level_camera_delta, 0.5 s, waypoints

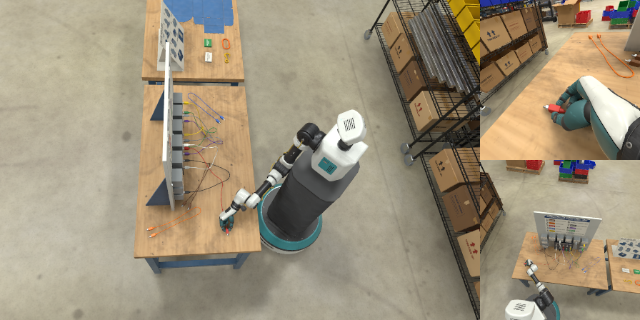R 159 1953 540, 13 72 -68, -98 0 -19, 4, tips 15 34 125, 16 62 125, 7 43 74, -10 40 66, -21 39 60. Base. Camera 1968, 11 88 45, 99 -12 0

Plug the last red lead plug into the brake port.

R500500500500500500496t501514495i502487495m500500496r500500496l501500496 B500500500
